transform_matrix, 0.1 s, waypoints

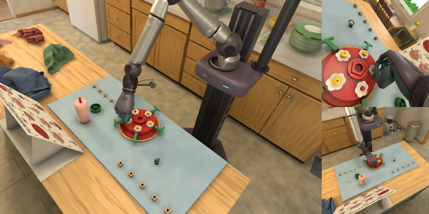R 522 -186 62, 1 0 -100, 89 45 1, 0, tips 17 42 101, 20 53 102, 6 44 65, -10 41 58, -21 41 53. Base. Camera 987 322 843, -58 -41 -71, -64 76 9
matrix: -0.451 0.892 0.010 0.522 0.892 0.451 0.000 -0.186 -0.005 0.009 -1.000 0.062; gripper: 0.000; thumb: 0.017 0.042 0.101; index: 0.020 0.053 0.102; middle: 0.006 0.044 0.065; ring: -0.010 0.041 0.058; little: -0.021 0.041 0.053
base: 0.000 0.000 0.000

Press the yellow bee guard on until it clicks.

matrix: -0.450 0.893 0.003 0.522 0.893 0.450 -0.007 -0.187 -0.007 0.000 -1.000 0.068; thumb: 0.019 0.047 0.101; index: 0.020 0.048 0.103; middle: 0.006 0.045 0.063; ring: -0.010 0.041 0.057; little: -0.021 0.042 0.051
